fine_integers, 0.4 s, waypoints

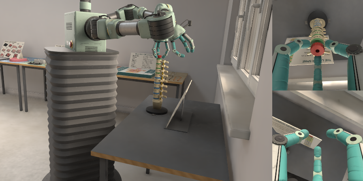R 452 -410 436, 52 -29 -80, -69 -69 -20, 44, tips 0 -30 146, 26 15 147, -26 15 146. L 484 -106 381, 0 0 -100, 34 94 0, 37, tips 0 26 146, 23 -13 146, -23 -13 147. Base. Camera -354 -1344 523, 47 85 -25, 88 -47 5
45160,-40961,43648,26731,-12104,9658,4350,0,-2982,14647,2588,1500,14688,-2553,1482,14629,48410,-10633,38083,5497,30919,41,3684,0,2624,14634,2284,-1336,14648,-2327,-1280,14714,0,0,0

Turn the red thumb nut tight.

45164,-40984,43646,26734,-12105,9661,4356,0,-2990,14645,2551,1515,14694,-2539,1449,14664,48417,-10653,38163,-10299,29575,70,3683,0,2589,14632,2271,-1355,14641,-2333,-1291,14710,0,-2,-1
